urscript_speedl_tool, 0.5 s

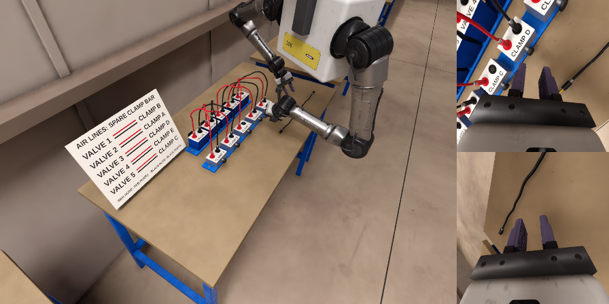R 369 819 1308, 52 78 -33, -85 48 -22, 26. L 215 788 1033, -25 76 60, 94 35 -6, 26. Base. Camera 885, 1 71 70, 100 -1 0

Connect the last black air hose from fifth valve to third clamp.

speedl(in_tool([-0.009, -0.152, 0.097, -0.29, -0.23, 0.60]), a=5) # right
rq_move(183) # right
speedl(in_tool([0.027, 0.068, -0.007, -0.37, -0.45, 0.29]), a=5) # left
rq_move(183) # left
set_base([0.000, 0.000, 0.000])
